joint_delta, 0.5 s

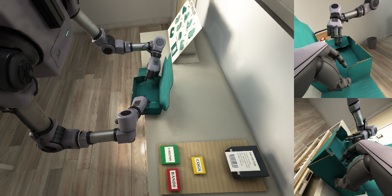R joints -17 8 105 -120 68 80, 343 -85 854, 36 20 -91, 7 97 24, 42, tips 15 20 124, 23 80 125, 5 75 125, -11 41 62, -27 38 57. L joints 14 10 69 -120 108 95, 370 129 854, -40 -21 -89, 3 97 -24, 15, tips 15 -26 124, 22 -67 126, 5 -44 74, -11 -40 66, -27 -38 58. Torso joints 673. Base. Camera 389 -488 1559, -3 55 -83, 100 -6 -8

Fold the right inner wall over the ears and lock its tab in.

R499500499500501499485t501505500i500497499m500496499r500500500l500500499 L486500502493487487499t500500500i500500500m500500500r500500500l500500502
